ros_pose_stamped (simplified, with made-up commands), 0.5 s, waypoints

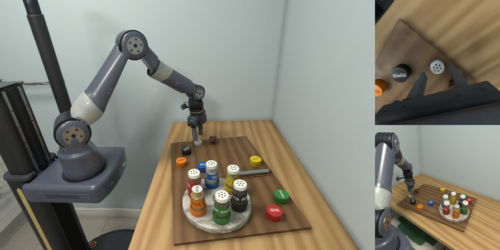R 484 295 59, 1 0 -100, 38 93 1, 54. Base. Camera 550 -625 556, -11 90 -43, 99 9 -6
pose: {position: {x: 0.4843, y: 0.2949, z: 0.0586}, orientation: {x: 0.193, y: 0.981, z: 0.003, w: 0.006}}
gripper: {position: 0.0544}
base: {forward: 0.0000, left: 0.0000, turn_left: 0.000}

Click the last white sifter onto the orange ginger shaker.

pose: {position: {x: 0.4847, y: 0.2946, z: 0.0270}, orientation: {x: 0.193, y: 0.981, z: 0.000, w: 0.002}}
base: {forward: 0.0002, left: 0.0008, turn_left: 0.000}
